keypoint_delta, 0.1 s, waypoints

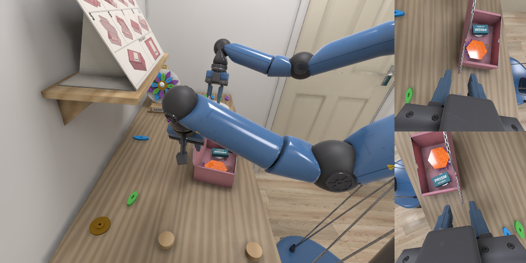R 96 363 846, -10 91 -40, -97 0 26, 34. L 10 366 514, 14 83 54, 97 0 -26, 34. Base. Camera 576, 4 53 85, 100 -7 0

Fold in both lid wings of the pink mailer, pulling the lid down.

R494529487499501500499501500 L505528518 B500500500
